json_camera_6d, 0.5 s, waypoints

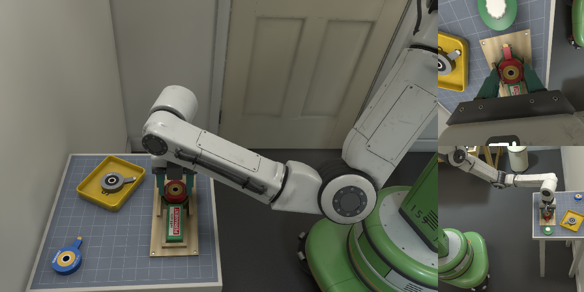R -100 96 813, -8 72 69, 99 1 10, 52. Base. Camera 674, 8 -73 -68
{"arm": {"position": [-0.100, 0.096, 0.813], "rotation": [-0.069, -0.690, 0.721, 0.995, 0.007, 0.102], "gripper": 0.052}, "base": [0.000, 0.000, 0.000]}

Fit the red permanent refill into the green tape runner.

{"arm": {"position": [-0.101, 0.103, 0.820], "rotation": [-0.069, -0.690, 0.721, 0.995, 0.007, 0.103], "gripper": 0.042}, "base": [0.000, 0.000, 0.000]}
